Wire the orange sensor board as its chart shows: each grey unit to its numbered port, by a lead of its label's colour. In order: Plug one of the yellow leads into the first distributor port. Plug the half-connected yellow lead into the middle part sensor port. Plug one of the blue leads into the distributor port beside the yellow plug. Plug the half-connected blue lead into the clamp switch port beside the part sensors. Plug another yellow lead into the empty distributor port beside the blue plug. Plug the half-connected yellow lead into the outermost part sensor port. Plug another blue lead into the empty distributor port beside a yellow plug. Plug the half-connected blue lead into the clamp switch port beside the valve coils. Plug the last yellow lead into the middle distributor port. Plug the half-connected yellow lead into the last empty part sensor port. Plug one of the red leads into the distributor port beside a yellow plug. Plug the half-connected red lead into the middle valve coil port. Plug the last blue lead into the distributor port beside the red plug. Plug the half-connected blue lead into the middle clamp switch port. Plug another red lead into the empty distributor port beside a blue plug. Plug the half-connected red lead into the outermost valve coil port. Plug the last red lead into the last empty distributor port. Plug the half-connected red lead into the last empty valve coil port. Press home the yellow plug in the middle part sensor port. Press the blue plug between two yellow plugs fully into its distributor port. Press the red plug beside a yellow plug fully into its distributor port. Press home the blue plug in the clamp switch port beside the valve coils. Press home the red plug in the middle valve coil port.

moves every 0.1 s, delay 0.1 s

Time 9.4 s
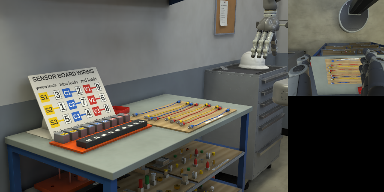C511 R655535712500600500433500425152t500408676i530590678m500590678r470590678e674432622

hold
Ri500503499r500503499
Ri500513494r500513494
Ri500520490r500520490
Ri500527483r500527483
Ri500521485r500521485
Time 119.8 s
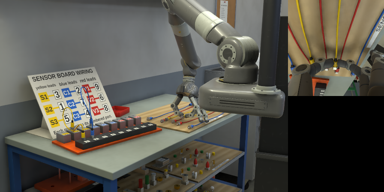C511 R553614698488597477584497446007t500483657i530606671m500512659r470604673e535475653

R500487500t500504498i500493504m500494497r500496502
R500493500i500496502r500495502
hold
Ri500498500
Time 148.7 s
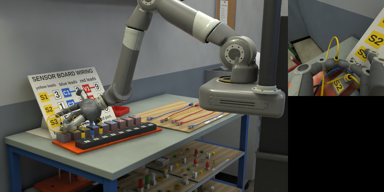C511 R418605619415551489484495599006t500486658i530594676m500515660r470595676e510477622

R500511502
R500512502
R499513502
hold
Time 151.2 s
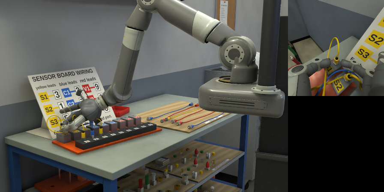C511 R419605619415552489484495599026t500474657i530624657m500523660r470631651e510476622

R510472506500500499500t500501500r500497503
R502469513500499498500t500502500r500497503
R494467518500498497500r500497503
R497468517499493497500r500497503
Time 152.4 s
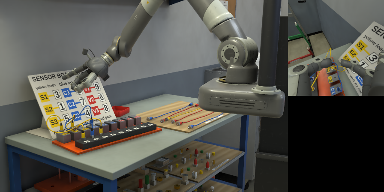C511 R429566634429564470461499592024t500475658i530624657m500523660r470625657e538450624

R514480521505513484500
R515488524505516484500
R519497527504520484500
R525506530502523483500
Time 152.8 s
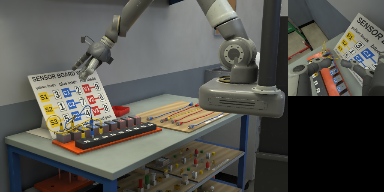C511 R435557644442580487478500598024t500475658i530624657m500523660r470625657e542442610

R530514532501526483500
R533522534500528483500
R535527535498529483500
R536530535497530484500
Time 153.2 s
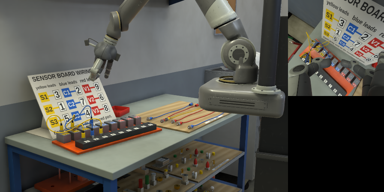C511 R448563658461592506517500599024t500475658i530624657m500523660r470625657e537443601

R536530536495530485500
R536529535494529486500
R537528534493530488500
R537527532492530490500
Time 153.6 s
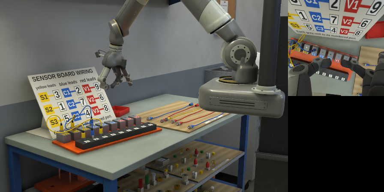C511 R465575674487599510558500581024t500475658i530624657m500523660r470625657e524453601

R537526531492530492500
R537525530492531494500
R538524529492532495500
R539522528493532497500
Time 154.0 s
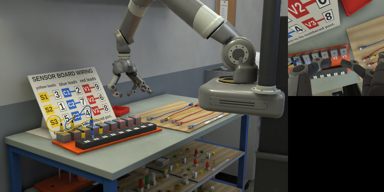C511 R481587687501600500589499546024t500475658i530624657m500523660r470625657e514465611

R539521527494532498500
R539521526495532499500
R536520524495531500500
R532516521496527501500
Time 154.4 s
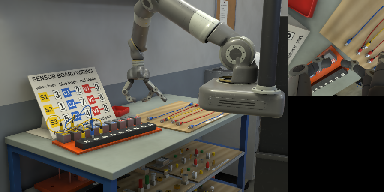C511 R498596699502599488600498497024t500475658i530624657m500523660r470625657e513475625

R526513516497521501500
R517508510498514501500
R509504506499508500500
R505502503500504500500
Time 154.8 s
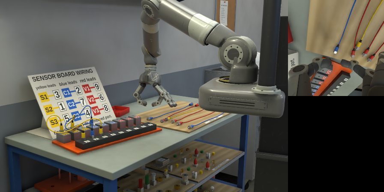C511 R510602706496598483594498465024t500475658i530624657m500523660r470625657e515480635

R503502501500502500500
hold
hold
hold
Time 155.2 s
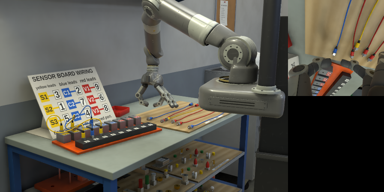C511 R511603707495598483592497461024t500475658i530624657m500523660r470625657e515481636

R500507501499500501500
R501514501497501502500
R502521501495501502500
R501524501495500502500
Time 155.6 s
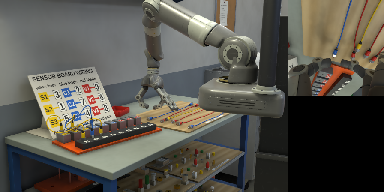C511 R511607707494598480592498460024t500475658i530624657m500523660r470625657e515483638

R501523500496500502500
R501519500
R501515500e496512503
R499513499e496510501
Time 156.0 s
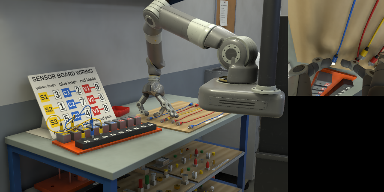C511 R512617707492596475592498460024t500475658i530624657m500523660r470625657e516490645

R499510500
R500507500
R501503500
hold
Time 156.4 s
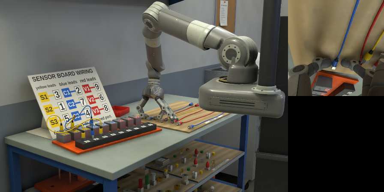C511 R511620707492597475592498460024t500476657i530625657m500523660r470625657e515494646

Rt500499501
hold
Rt500501500i500497502m500496499r500498502
Rt500504498i500494505m500491496r500493506
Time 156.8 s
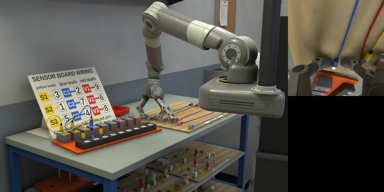C511 R511620707492597476592498460024t500476657i530625657m500523660r470625657e515494645

Rt500508497i500493506m500486494
Rt500509497i500493506m500488494r500493506
R499502500500500501500t500508498i500492506m500491497r500492506
Rt500507498i500492506m500492498r500492506
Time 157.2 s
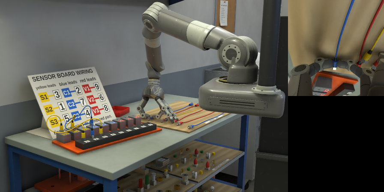C511 R512620707493597475592496460008t500481655i530623658m500513655r470620662e515494645

Rt500507498r500492506
R499500499t500508497i500492506m500490496r500492505
R500496499t500508497m500489496r500492505
R500491500t500509497i500492506m500488495r500492505
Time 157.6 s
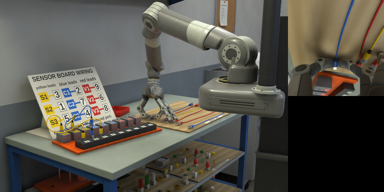C511 R512620707493597475592496460007t500483656i530620661m500513658r470610668e515494645

R499486500t500509496i500492506r500492505
R500482500t500506497i500492505m500492496r500492505
R500480500t500504499i500492505m500495498r500494503
R500484500i500492505
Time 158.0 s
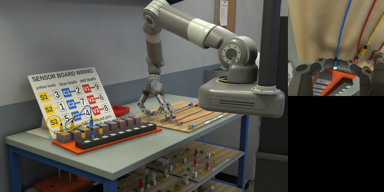C511 R512613707492597475592497460007t500483657i530609668m500513659r470601674e516490644

R500489500t500504498i500492505r500498501
Ri500492504r500497501
Ri500492504
hold
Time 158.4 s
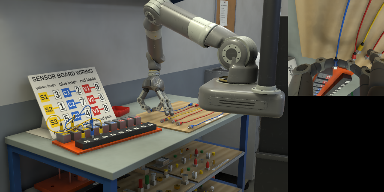C511 R512609707492597475592498460007t500484658i530600674m500514659r470596676e517486643

R500500500
hold
hold
R503495499499493501500
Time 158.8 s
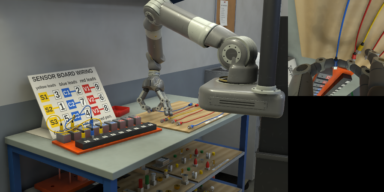C511 R512609707492597475592498460007t500484658i530596676m500514659r470595676e517486643

R506490497497485501500
R510484495494476502500i500499501m500494497r500499500
R512479494492468502500t500505497m500492496
R514475493491462500500t500506497m500491495
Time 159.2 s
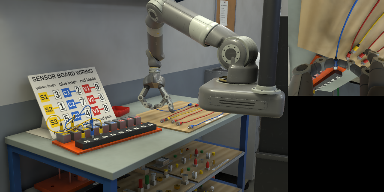C511 R515604705497595468599498487007t500484658i530595676m500513659r470594676e520484645

R515473492490458499500t500507496m500489494
R514472492489457498500m500488493
R514471492490458496500t500508495m500486492
R513469492492458494500
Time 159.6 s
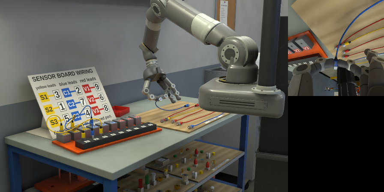C511 R522592702522589461588499548006t500484658i530595677m500513659r470594676e524480646

R511467491493457493500t500510495m500485492
R509463490494457493500
R508461491495457492500
R506458491497456492500
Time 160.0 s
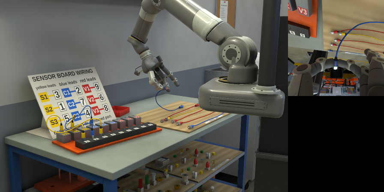C511 R527577699550583477542500591006t500484658i530595677m500513660r470594676e523471636

R503455491499456493500
R499453491500457494500
R496454492501457495500
R489459494501456497500
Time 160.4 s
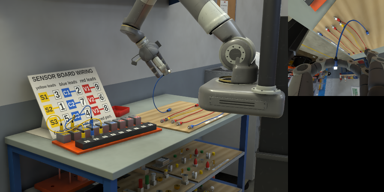C511 R528557696560578514477500597006t500484658i530595677m500513660r470594676e528454617

R482465496500456499500
R473473498499457501500
R465481501498458502500
R458490502496458502500
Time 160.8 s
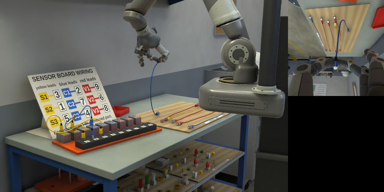C511 R518543695538579548422500562006t500484658i530595677m500513660r470594676e547438601

R454498503494458502500
R457504500492461502500
R463508497491464502500
R472512494491467502500
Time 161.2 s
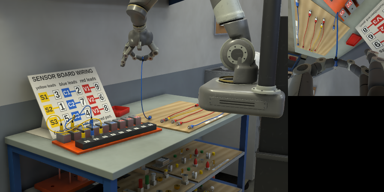C511 R499543696504585553400502506006t500484658i530595677m500513660r470594676e557434601

R480516491492470500500
R484518488492472499500
R488522485491472498500
R494526481490471497500
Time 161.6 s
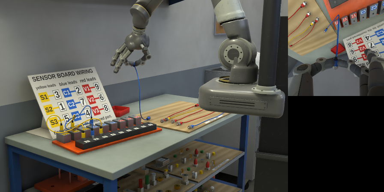C511 R489550691485590540408502461006t500484658i530595677m500513660r470594676e560434605

R497529478490471496500
R498532476491469494500
R499536473491466492500
R500539471492464490500
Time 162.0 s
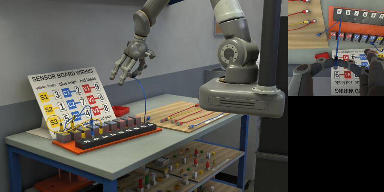C511 R488563680480596519436502423006t500484658i530595677m500513660r470594676e560436613

R502541469493461489500
R503542467495459487500
R505542467497459487500
R504541466500460486500
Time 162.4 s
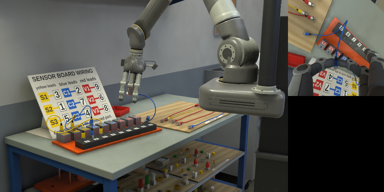C511 R489582666492600502492501400006t500484658i530595677m500513660r470594676e553442624

R503540466502461484500
R499535467506464482500
R494528469510470480500e455522486
R490521470513475479500e456527486
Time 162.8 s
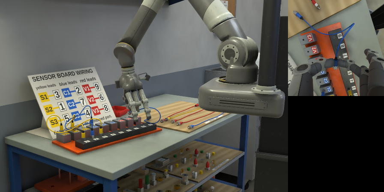C511 R490598652515598508547500412006t500484658i530595677m500513660r470594676e538450626

R486512475516483478500e454532483
R482504479519491478500e451536476
R478499479520494478500
R476498479521496478500
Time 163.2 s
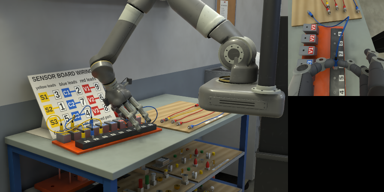C511 R484602642541584536567499426006t500484658i530595677m500513660r470594676e519463619

R476497479522498479500
R477500479518499484500
R479504480511499490500
R485505486506500496500
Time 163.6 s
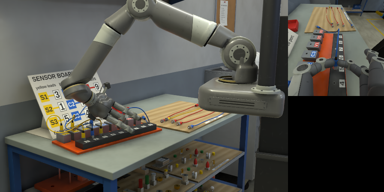C511 R475601633559558556570499428006t500484658i530595677m500513660r470594676e500484599

R491505491
R495503496501500500500t500508495m500487492
R496502497t500505497i500499500m500491495r500499501
Rt500504497m500493496
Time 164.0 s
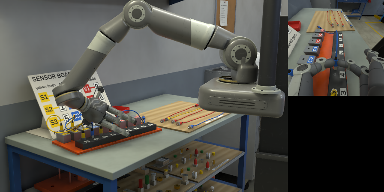C511 R471603630560555558570500428006t500484658i530595677m500513660r470594676e496492593

hold
Rr500501500
R500500500
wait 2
R498505498501500499500
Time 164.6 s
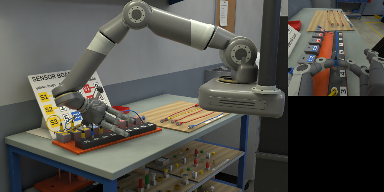C511 R470604629560555558570500428006t500484658i530594677m500513660r470595677e495493592

R497509496502500498500
R498509497
R499506499
R500504500
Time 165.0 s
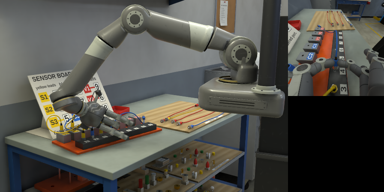C511 R469606628561553559569500428006t500484658i530594677m500513660r470595677e494497591

R499504499t500505497i500501500m500492496
R497504497t500506497m500491495
R495502495t500507496m500489494
R494501494t500508496m500488494
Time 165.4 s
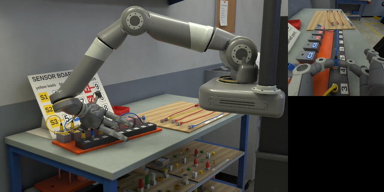C511 R469607628561553559569500428006t500484658i530595677m500513660r470595677e494498591

R493502493499500501500t500509495m500486492
R493503493t500510494m500484491
R494503494
R496504495499499500500
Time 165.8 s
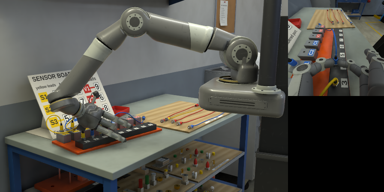C511 R467607626561554559569501428006t500484658i530595677m500513660r470595677e493499590

hold
hold
hold
hold
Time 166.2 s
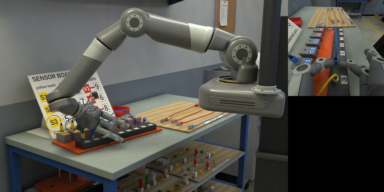C511 R466608625560555559570500428006t500484658i530595677m500514660r470595677e493500589

hold
hold
hold
R500503500
hold
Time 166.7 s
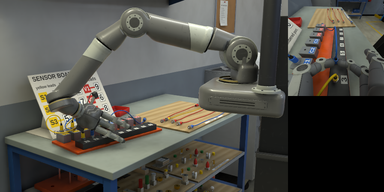C511 R465608625560555559570500428006t500484658i530595677m500514660r470595677e493500589

R500505500
R501507500
R501509500
R502511501
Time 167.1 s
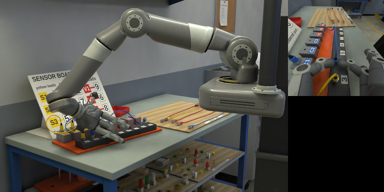C511 R465609625560555559570501428006t500484658i530595677m500514660r470595677e493500589

R502511501
R502513501500500499500
hold
hold
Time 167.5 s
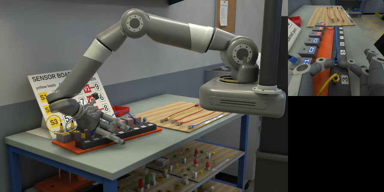C511 R466609625559556558569501428007t500485657i530595677m500515660r470595677e493501590

hold
R501508500
R500504500
R500501501
R500499501
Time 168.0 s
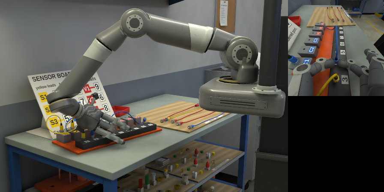C511 R466609625560556558569501428007t500485657i530595677m500515660r470595677e493500590

hold
R500499501
hold
hold
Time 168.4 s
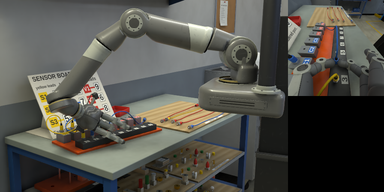C511 R465609625560555558570500428006t500485658i530595677m500514661r470595677e493500590

Rt500508495i500503498m500485491r500503498
Rt500501498i500514492m500494495r500514492
Rt500493501i500517491m500504499r500519489
Rt500490501i500521487m500508499r500521487
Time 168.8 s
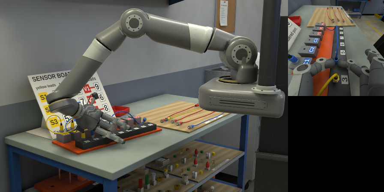C511 R465609625560555558570500428006t500485658i530599674m500514661r470599674e493500590

Rt500490500i500516489m500509500r500517487
Rt500495500i500510492r500511491
Ri500506494m500502501
hold
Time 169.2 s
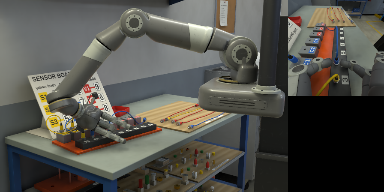C511 R465609626560555558570500428024t500476658i530621661m500523660r470620661e493500590

R500496499i500504496r500504496
R500487499r500503497
R500478497i500505496
R501471495i500505496r500504496
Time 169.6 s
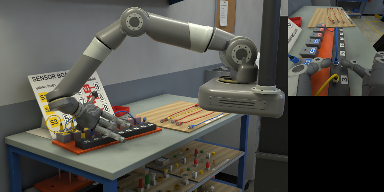C511 R465606625560555558570500428025t500475658i530621661m500523661r470622659e494498589

R506467490498500502500e512467501
R514465483496500504500i500501499e519456505
R517464483492501508500i500501499e527447517
R512466488487501513500e536443533
